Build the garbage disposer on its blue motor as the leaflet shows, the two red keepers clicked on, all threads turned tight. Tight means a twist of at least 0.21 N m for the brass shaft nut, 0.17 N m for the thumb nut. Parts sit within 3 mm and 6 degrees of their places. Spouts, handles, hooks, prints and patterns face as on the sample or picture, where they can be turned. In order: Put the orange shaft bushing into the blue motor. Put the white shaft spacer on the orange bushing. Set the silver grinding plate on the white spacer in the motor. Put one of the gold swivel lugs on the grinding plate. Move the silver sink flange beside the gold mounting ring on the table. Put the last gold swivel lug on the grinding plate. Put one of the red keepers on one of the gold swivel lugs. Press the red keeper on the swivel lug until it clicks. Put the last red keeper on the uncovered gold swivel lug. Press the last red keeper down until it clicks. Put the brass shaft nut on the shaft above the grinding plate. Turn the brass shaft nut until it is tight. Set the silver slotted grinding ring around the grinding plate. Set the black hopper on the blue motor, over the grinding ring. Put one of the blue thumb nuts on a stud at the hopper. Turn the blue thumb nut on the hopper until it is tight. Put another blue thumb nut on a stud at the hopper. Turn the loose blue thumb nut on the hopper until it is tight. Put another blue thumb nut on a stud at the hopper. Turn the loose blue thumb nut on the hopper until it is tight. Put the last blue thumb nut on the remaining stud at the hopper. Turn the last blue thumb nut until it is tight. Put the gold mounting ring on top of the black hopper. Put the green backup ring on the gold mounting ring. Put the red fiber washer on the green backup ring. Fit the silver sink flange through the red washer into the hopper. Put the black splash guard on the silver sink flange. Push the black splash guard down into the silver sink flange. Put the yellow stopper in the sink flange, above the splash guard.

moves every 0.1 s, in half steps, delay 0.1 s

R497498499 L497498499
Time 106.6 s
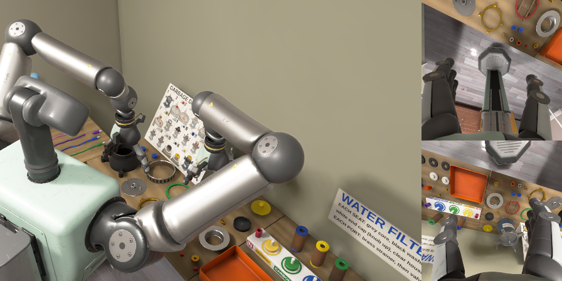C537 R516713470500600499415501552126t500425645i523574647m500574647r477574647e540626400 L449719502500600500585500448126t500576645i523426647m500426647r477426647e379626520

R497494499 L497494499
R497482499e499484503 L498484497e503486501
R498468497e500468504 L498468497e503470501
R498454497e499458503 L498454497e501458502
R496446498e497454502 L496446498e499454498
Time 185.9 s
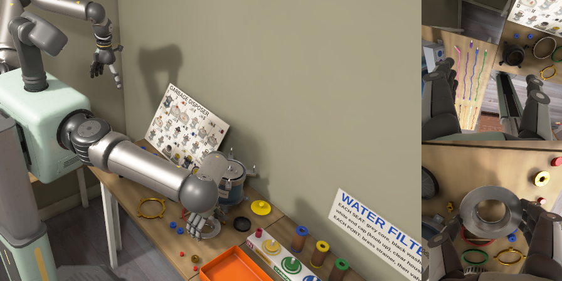C537 R514790500500600500431500427105t500437645i523555647m500559646r477556647e506685435 L408720633500600500575500434126t500576645i523426647m500426647r477426647e334632626

R408480564498494501500
R409480566500490500500
R411486565501486502500e533488600
R415494564500486500500e530490614
R416500566500486500500e523498623
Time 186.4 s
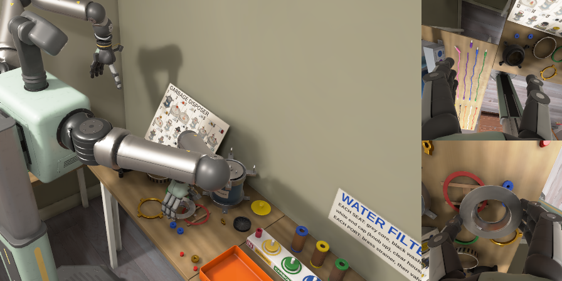C537 R490786518500600499436499423105t500437645i523555647m500559646r477556647e514684456 L407720633500600500575500434126t500576645i523426647m500426647r477426647e334632627

R412506566501486502500e515504631
R409506569501484502500
R410506567500484500500
R410506567500486500500
R412508566500488500500
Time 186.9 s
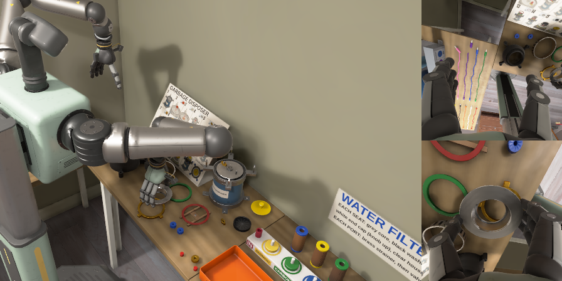C537 R467788536500600499448499415105t500437645i523555647m500559646r477556647e516685492 L407720634500600500575500434126t500576645i523426647m500426647r477426647e334633626

R411512565
R415514564501498502500
R424518556e448520593
R438522545
R464526526
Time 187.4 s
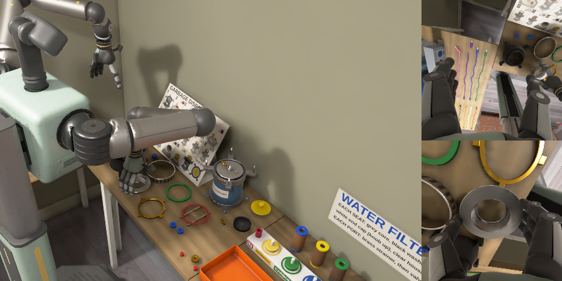C537 R445792554500600499452499412105t500437645i523555647m500559646r477556647e504691524 L407720634500600500575500434126t500576645i523426647m500426647r477426647e334632626

R485526510
R499514498
hold
R501498497
hold
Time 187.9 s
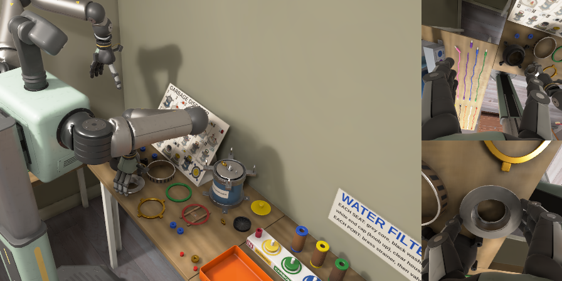C537 R440797557500600499453499412105t500437645i523555647m500559646r477556647e500695530 L407720634500600500575500434126t500576645i523426647m500426647r477426647e334632627

hold
hold
R501498497
R502498496
hold
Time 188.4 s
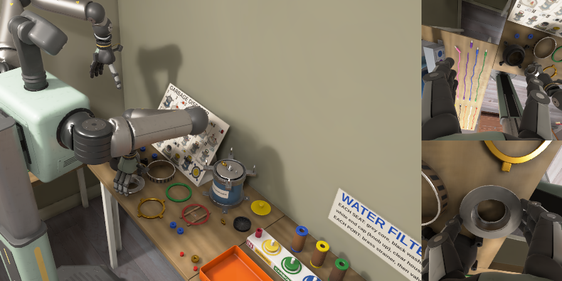C537 R440797557500600499453499412105t500437645i523555647m500559646r477556647e500695529 L407720634500600500575500434126t500576645i523426647m500426647r477426647e334632627

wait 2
R499500498
R501504497
R501506497
R501506497
R498504497
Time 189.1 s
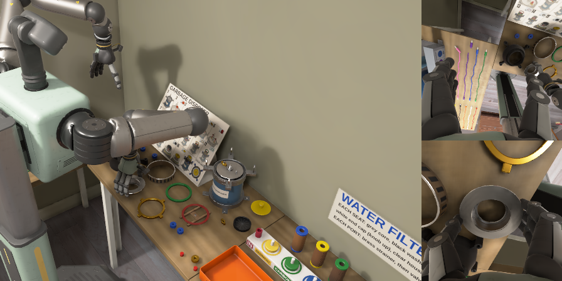C537 R440798557500600499452499412105t500437645i523555647m500559646r477556647e500696529 L407720634500600500575500434126t500576645i523426647m500426647r477426647e334632627

Rr500493500
hold
hold
Rt500512502i500496501m500491501r500495501
Rt500504501i500499501m500497501r500498501
Rt500499500i500501500m500501500r500500501
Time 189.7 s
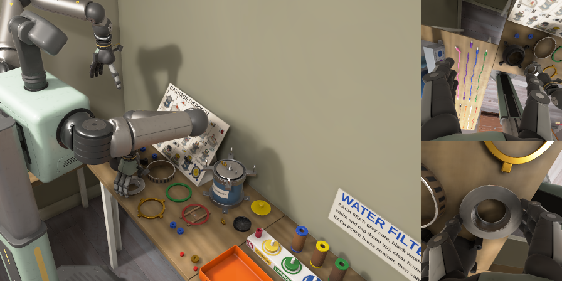C537 R440799557500600500453500412105t500437645i523555647m500560646r477557647e500696529 L407720634500600500575500434126t500576645i523426647m500426647r477426647e334632627

Rr500501500
Rt500499500
Rt500499500i500501500m500501500r500501500
Rt500497500i500503500m500503500r500503500
Rt500494500i500509500m500507500r500508500
Rt500493500i500511500m500508500r500510500
Rt500495500i500509500m500507500r500509500
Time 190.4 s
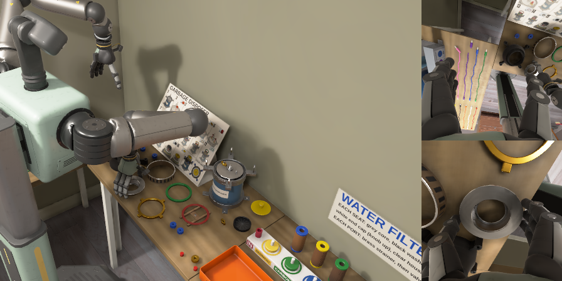C537 R440799557500600499453499412118t500431645i523562647m500566646r477564647e500696529 L407720634500600500575500434126t500576645i523426647m500426647r477426647e334632627

Rt500497500i500507500r500506500
hold
Ri500502500
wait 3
Ri500502499r500502499
Rt500499500i500510496m500501500r500510496
Ri500519491m500502500r500519491
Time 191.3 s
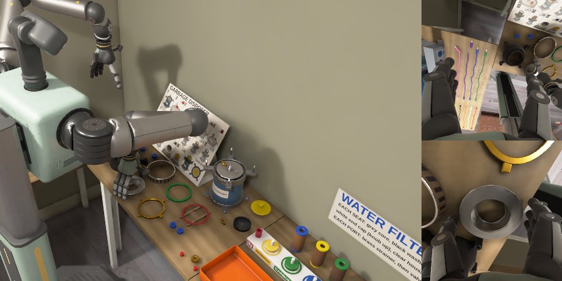C537 R440799557500600499453499412126t500427645i523572647m500572646r477573647e500696529 L407720634500600500575500434126t500576645i523426647m500426647r477426647e334632627

Rt500498500i500522488r500522488
Ri500518489r500518489
Ri500512492r500512492
Ri500508494r500508494
Ri500506495r500505496
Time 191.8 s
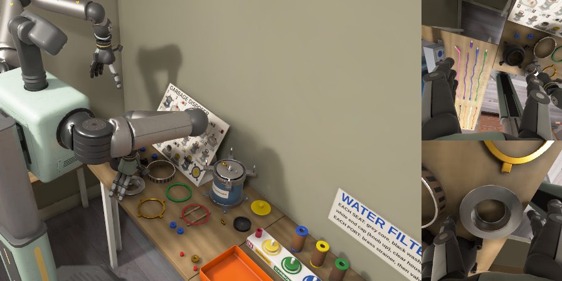C537 R440799557500600499453499412126t500424645i523598633m500574646r477599632e500696529 L407720634500600500575500434126t500576645i523426647m500426647r477426647e334632627

hold
R501492497t500504500i500502498m500495501
R501476497t500507500m500492501
R508462495t500510500m500489500
R525458491500502500500t500510500m500489500
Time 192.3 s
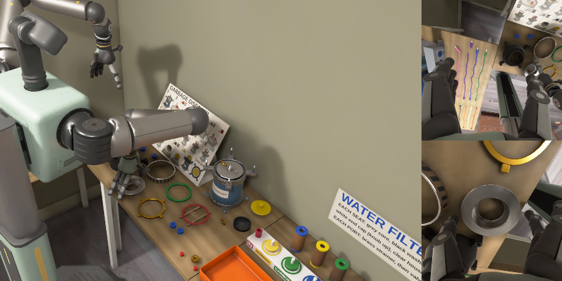C537 R440796557500600499453499412121t500429645i523602629m500568647r477602629e501695529 L407720634500600500575500434126t500576645i523426647m500426647r477426647e334632627

R549460480502508503500t500509500m500489500
R575462468504514507500t500508500m500490500
R592468458505516508500t500507500m500489500
R599474450508518509500t500506499m500489499e548474353
R597480447508518509500t500507499m500489496
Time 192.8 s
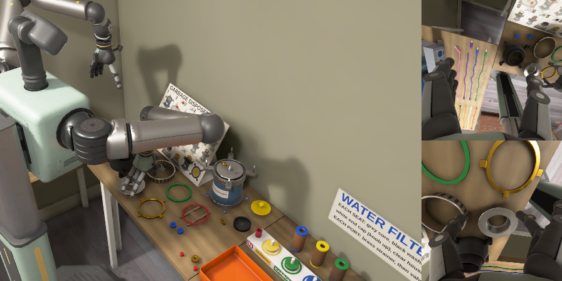C537 R458786550495600503444499417092t500442646i523602629m500551647r477602629e512687508 L407720634500600500575500434126t500576645i523426647m500426647r477426647e334632627

R595486444507518507500t500507499m500489492
R590498437507518507500t500508500m500489489
R583514430507518507500t500509499m500490488e490504352
R582522428507518507500t500510496m500490491
R585526433509518506500t500510492m500490495
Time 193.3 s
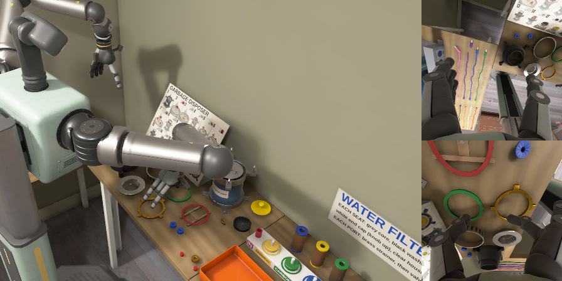C537 R482786533488599511431500428063t500452645i523602629m500533634r477602629e516685466 L407720633500600500575500434126t500576645i523426647m500426647r477426647e334633626

R589524443508518505500t500509489m500490498
R597514454508518505500t500509487m500495500
R600506464505512504500t500509490m500495500
R605502468503506501500t500509494
R603500472t500508498
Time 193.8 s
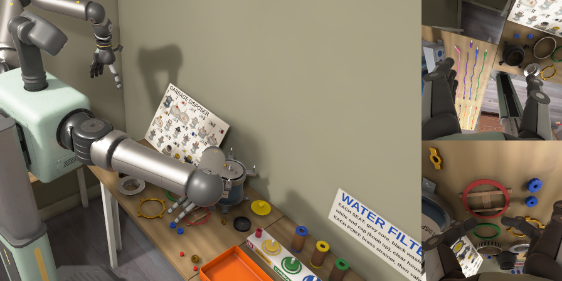C537 R508791520485597519421500438037t500468629i523602629m500522631r477602629e509687442 L407720633500600500575500434126t500576645i523426647m500426647r477426647e334632627

R604498473t500507501
R596500476t500506501
R581502481t500504500i500499501m500497499e511494524
R557506489t500501500i500500501m500501500e513494527
R529512498m500500499
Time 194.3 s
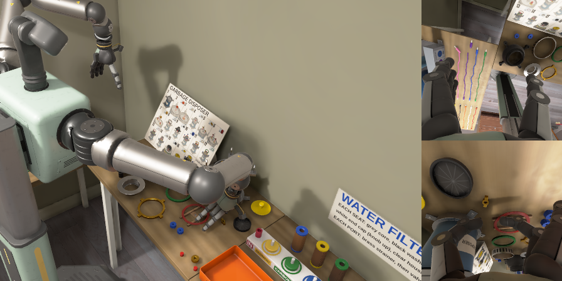C537 R534792514485597519421500439026t500476629i523602629m500520630r477602629e510686443 L408720633500600500575500434126t500576645i523426647m500426647r477426647e334632627

R507514500t500501500m500501500
hold
R497498499
Rt500501500
hold
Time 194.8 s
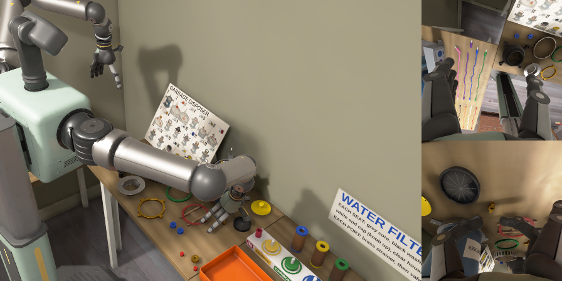C537 R536794514486597519421500439026t500477629i523602629m500521630r477602629e511686446 L408720633500600500575500434126t500576645i523426647m500426647r477426647e334632627

hold
hold
hold
R496496500
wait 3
R494510502500506500500
R492522503501510502500
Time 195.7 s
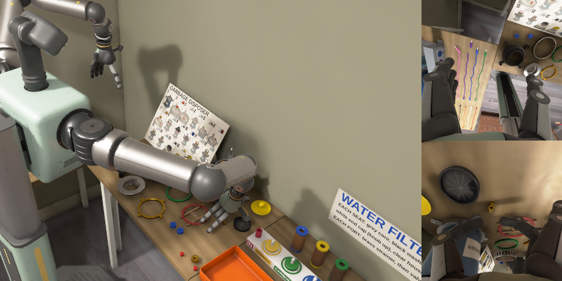C537 R536794514486597519421500439026t500477629i523602629m500521630r477602629e511686446 L407720633500600500575500434126t500576645i523426647m500426647r477426647e334632627

R492528503501510502500
R493526504500510500500
R493524504
R493522504
R493522504
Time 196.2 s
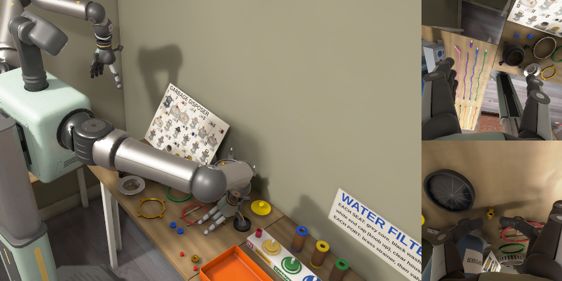C537 R535801515487597520416500445026t500477629i523602629m500521630r477602629e511689447 L408720633500600500575500434126t500576645i523426647m500426647r477426647e334632627

R496518505
R497510502
hold
hold
hold
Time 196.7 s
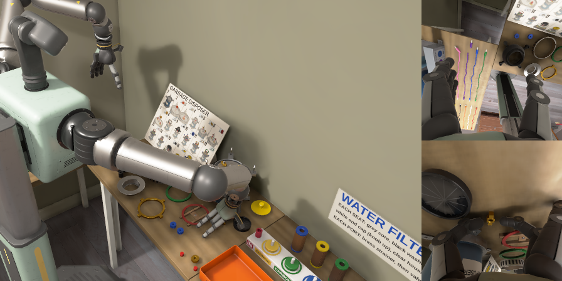C537 R534805516487597520416500445026t500477629i523602629m500521630r477602629e512690449 L408720633500600500575500434126t500576645i523426647m500426647r477426647e334632627

Rt500503500m500497500
Rt500505500m500496500
Rm500495500
Rt500504500m500495500
Rt500503500m500496500
Rt500503500m500495500
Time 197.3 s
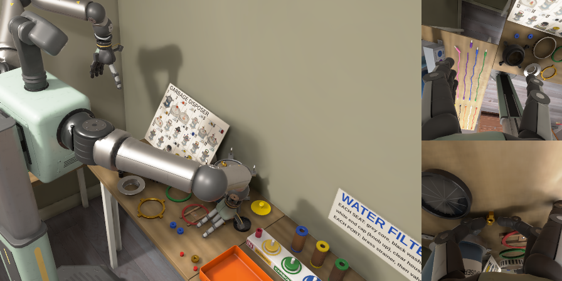C537 R534805516487597520416500445017t500481629i523602629m500516630r477602629e512690449 L408720633500600500575500434126t500576645i523426647m500426647r477426647e334632627

Rt500503500m500495501
Rt500504500
Rt500504500m500495500
Rt500501499m500498499
Rt500502497i500497502m500494496r500498502
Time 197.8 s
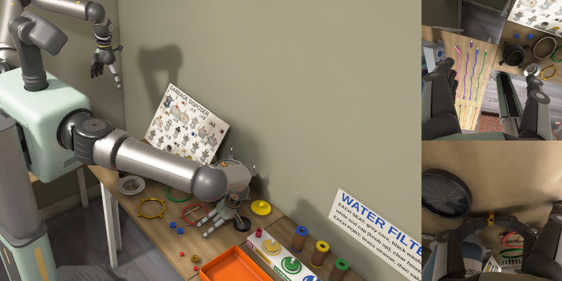C537 R534805516487597520416500445009t500485630i523602629m500511632r477602629e512690449 L407720633500600500575500434126t500576645i523426647m500426647r477426647e334632627

Ri500495504r500496503
Rt500504498i500494505m500493496r500495504
Ri500494505m500493496r500495504
Rt500505498i500494505m500492496r500494505
Rt500506497i500494505m500491495r500494505
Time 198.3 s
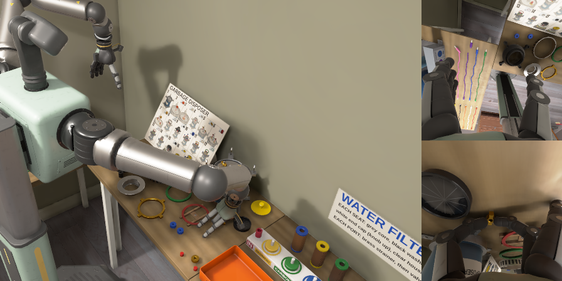C537 R534805516486597520416500445009t500484629i523599632m500510631r477598633e512690449 L407720633500600500575500434126t500576645i523426647m500426647r477426647e334632627

Ri500494505m500490495r500493505
R499490498t500507497m500489494r500497502
R501472494i500493506r500498501
R506448491t500507496i500494505r500496502
R510420489r500495503
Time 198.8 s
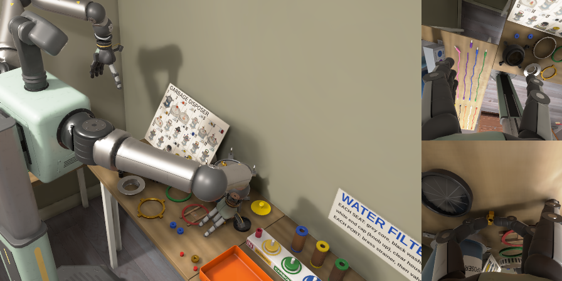C537 R535803515486597520416500445008t500485629i523593637m500510631r477591639e511689448 L408720633500600500575500434126t500576645i523426647m500426647r477426647e334632627

R518402491500498500500i500497502r500494504
R527394497500492500500r500494503
R532394505500486500500
R531396515500484500500e508468528
R528400532500484500500r500497501
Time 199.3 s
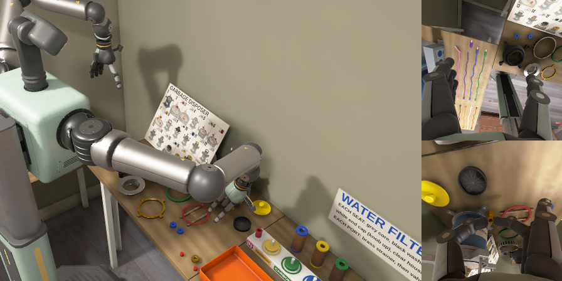C537 R541778514486597520419500441008t500485629i523587642m500510631r477582643e510683443 L407720633500600500575500434126t500576645i523426647m500426647r477426647e334632627

R523408554500484500500r500496502
R511428576498484501500e525454586
R502450596498484501500e523448602
R497472599499486498500e516458599
R491496589
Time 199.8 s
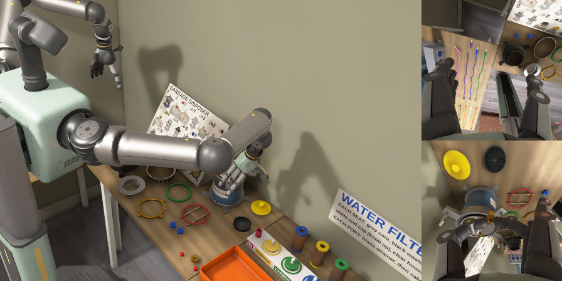C537 R547757531482597518429500430008t500485629i523586642m500510631r477578645e515672460 L408720633500600500575500434126t500576645i523426647m500426647r477426647e334632627

R490512566500498500500
R491520537
R496516512
hold
hold
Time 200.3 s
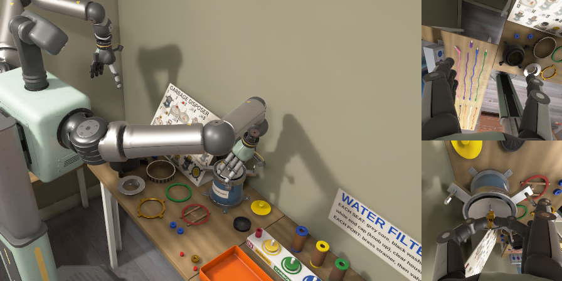C537 R545760546482597516431499427008t500485629i523586642m500510631r477578645e516671474 L407720633500600500575500434126t500576645i523426647m500426647r477426647e334632627

hold
hold
R497500499502498499500
R497504499501492497500
R497508499501490497500
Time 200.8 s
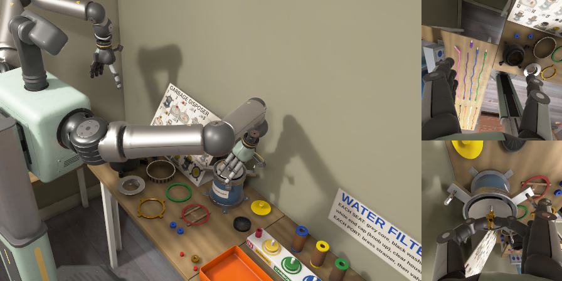C537 R545760545482597517433501426008t500485629i523587641m500510631r477578645e516671474 L407720633500600500575500434126t500576645i523426647m500426647r477426647e334632627

R497510499501488497500
R497508499502490499500
R497508502502494499500
R496508500
R497508499
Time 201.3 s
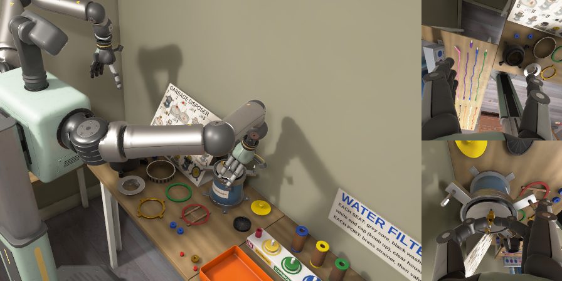C537 R545763546482597516439502421008t500485629i523587641m500510631r477578645e516672475 L408720633500600500575500434126t500576645i523426647m500426647r477426647e334632627

R497508499
R497508499m500488493
R497508499
R497508499
R497508499
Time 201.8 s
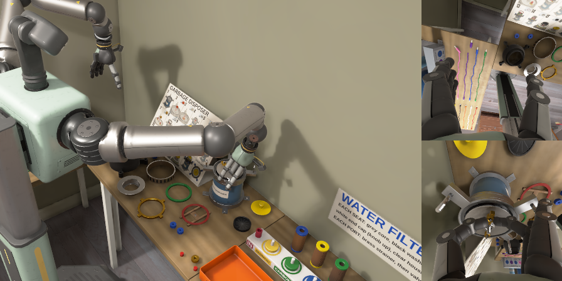C537 R545766545482597516439502421008t500485629i523587641m500510631r477578645e517673475 L407720633500600500575500434126t500576645i523426647m500426647r477426647e334632627

R498508501
R498506501
hold
hold
R496494500
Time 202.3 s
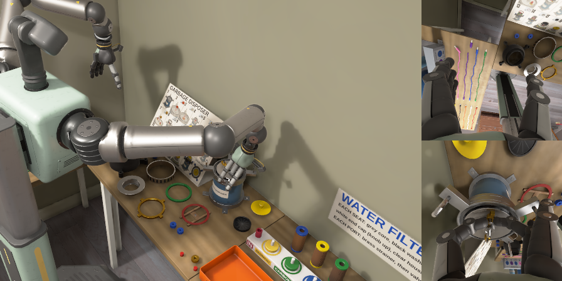C537 R545767545482597516439501421008t500485629i523589640m500510631r477578645e517674476 L407720633500600500575500434126t500576645i523426647m500426647r477426647e334632627

R496488500
R497488499
hold
hold
hold
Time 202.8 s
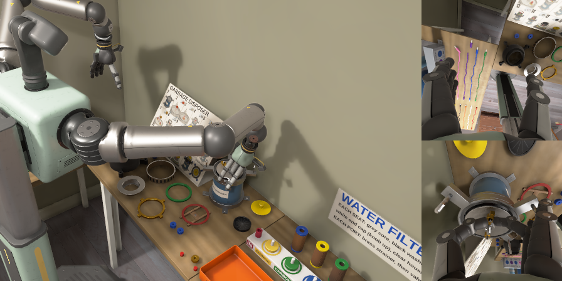C537 R545766545482597516439502421008t500485629i523588641m500510631r477578645e517673475 L407720633500600500575500434126t500576645i523426647m500426647r477426647e334632627

R497498499499498498500
R496498500496490493500
R496498500492480488500
R496500500490476485500
R496500500490478485500
R497500499492482488500
